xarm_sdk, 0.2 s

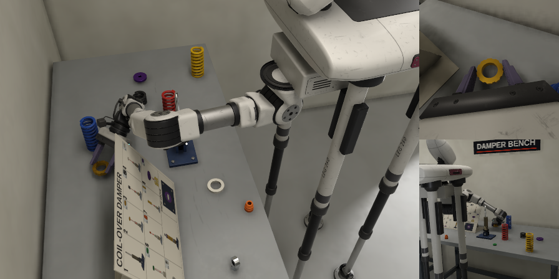R 787 -155 814, 63 51 -58, 64 -77 1, 57. Base. Camera 723 838 1937, -21 -65 -73, -95 31 0
arm.set_servo_cartesian([786.8, -155.0, 814.2, 179.4, -54.3, 40.1])
arm.set_gripper_position(441)
base.move(0.0, 0.0, 0.0)

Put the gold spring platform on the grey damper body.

arm.set_servo_cartesian([792.3, -155.3, 861.2, 179.4, -54.3, 35.6])
arm.set_gripper_position(355)
base.move(-0.1, 0.0, 0.0)
